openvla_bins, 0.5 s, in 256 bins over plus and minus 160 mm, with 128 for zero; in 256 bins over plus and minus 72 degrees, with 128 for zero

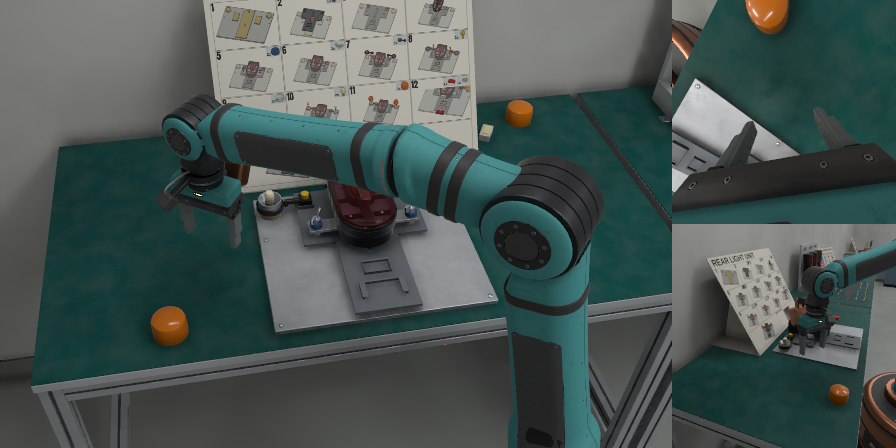R -215 15 1334, 0 73 68, -92 -27 29, 80. Base. Camera 1035, 1 -73 -68

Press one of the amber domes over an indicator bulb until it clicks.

91 191 90 129 72 76 186 128 128 128
